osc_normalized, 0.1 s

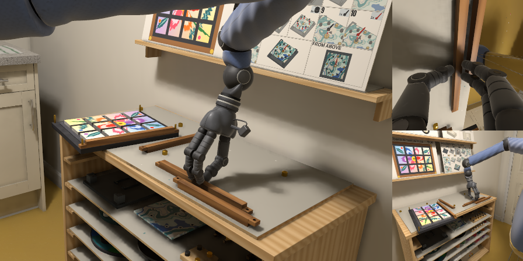R 584 -411 41, -37 10 -92, -90 21 38, 15, tips 0 -19 176, 15 18 178, -15 18 178. Base. Camera -245 -902 493, 80 50 -33, 55 -83 7

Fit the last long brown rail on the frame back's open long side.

[0.000, 0.000, 0.000, 0.000, 0.000, 0.000, 0.90, 0.000, 0.016, 0.000, 0.000, -0.014, 0.000, 0.000, -0.014, 0.000, 0.000, 0.000, 0.000]
